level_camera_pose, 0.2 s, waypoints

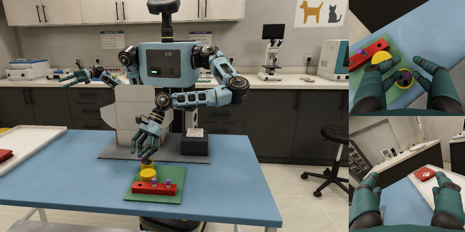R -571 214 1236, -39 7 -92, -84 38 38, 112, tips 19 -66 131, 19 66 131, -19 66 131, -19 -66 131. L -140 426 785, -42 80 -43, -72 0 69, 23, tips 19 19 131, 19 -20 131, -19 -20 131, -19 19 131. Base. Camera 514, -1 33 94, 100 2 0
R357554559461507408416538538112t500500500i500500500m500500500r500500500 L465606446458580457428500569023t500500500i500500500m500500500r500500500 B500500500

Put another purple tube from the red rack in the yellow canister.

L469603436455581462436501576022
